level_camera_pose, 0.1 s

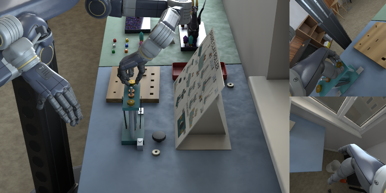R -238 714 992, 0 100 0, 90 0 -44, 96, tips 15 -12 123, 21 106 124, 4 106 125, -13 107 122, -28 104 102. L -69 921 1449, -1 100 0, 95 1 -30, 14, tips 23 -34 123, 25 -65 125, 5 -61 124, -10 -43 56, -22 -42 51. Base. Camera 1100, -2 56 83, 100 3 0
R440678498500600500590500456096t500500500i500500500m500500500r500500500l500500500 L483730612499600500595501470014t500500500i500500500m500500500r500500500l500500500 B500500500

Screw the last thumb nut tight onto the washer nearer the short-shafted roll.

L483730612499600500595501469016t500502500i500499500m500498500
